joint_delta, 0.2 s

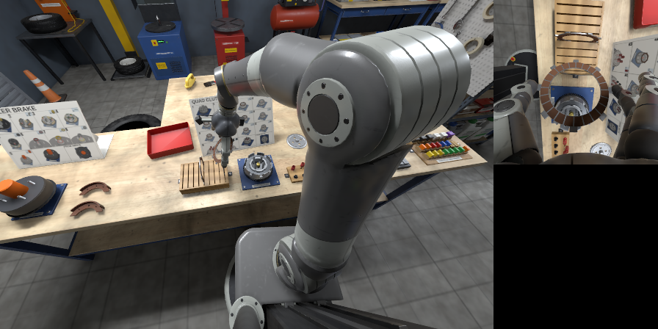R joints -21 9 3 111 -6 68 -9, 475 235 220, -2 20 -98, 99 13 0, 134, tips 0 -81 176, 30 111 168, 0 76 178, -30 111 168. Torso joints 747. Camera 12 154 746, 58 -2 -82, -4 -100 0

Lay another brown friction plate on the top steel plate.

R575492480546624486339486t500504501i500501499m500494501r500500500
